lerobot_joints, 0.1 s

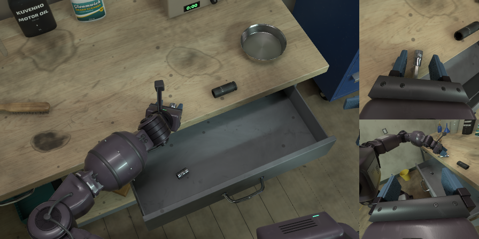R joints 14 52 46 134 -47 67 -30, 452 -323 1131, 30 95 -7, 95 -31 -8, 94. L joints 98 58 -76 103 -130 42 48, 770 46 946, 60 -47 -64, -61 -79 1, 51. Torso joints 139. Camera 163 236 2067, 44 -16 -88, -39 -92 -3
{"right_j1.pos": 14.0, "right_j2.pos": 52.1, "right_j3.pos": 45.9, "right_j4.pos": 133.9, "right_j5.pos": -47.1, "right_j6.pos": 67.3, "right_j7.pos": -30.3, "right_grip.pos": 100, "left_j1.pos": 97.9, "left_j2.pos": 57.6, "left_j3.pos": -75.5, "left_j4.pos": 103.2, "left_j5.pos": -129.6, "left_j6.pos": 41.8, "left_j7.pos": 48.3, "left_grip.pos": 54, "t1.pos": 139.0}

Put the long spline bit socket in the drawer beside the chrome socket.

{"right_j1.pos": 14.0, "right_j2.pos": 52.2, "right_j3.pos": 46.1, "right_j4.pos": 134.0, "right_j5.pos": -47.0, "right_j6.pos": 67.2, "right_j7.pos": -30.2, "right_grip.pos": 100, "left_j1.pos": 97.8, "left_j2.pos": 54.9, "left_j3.pos": -76.3, "left_j4.pos": 99.1, "left_j5.pos": -129.1, "left_j6.pos": 39.7, "left_j7.pos": 46.2, "left_grip.pos": 35, "t1.pos": 138.8}
